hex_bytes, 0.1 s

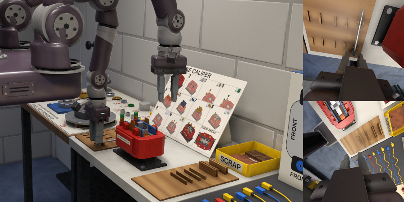R 59 301 1217, 1 100 0, 98 -1 22, 28. L -178 524 1459, 0 100 0, 54 0 -84, 28. Base. Camera 557, 1 25 97, 100 -4 0

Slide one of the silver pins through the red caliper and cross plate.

800800800800800800B3E8057FA847800800800B30800800800
